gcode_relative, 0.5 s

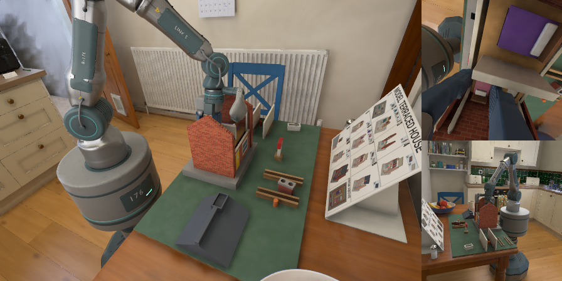R 375 225 897, 4 -23 -97, 99 16 0, 38. Base. Camera 774 -278 1341, -52 63 -57, 81 58 -9

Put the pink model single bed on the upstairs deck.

G91 G1 X0.6 Y0.5 Z28.5 A0.1 B0.1 C0.2 S37.8
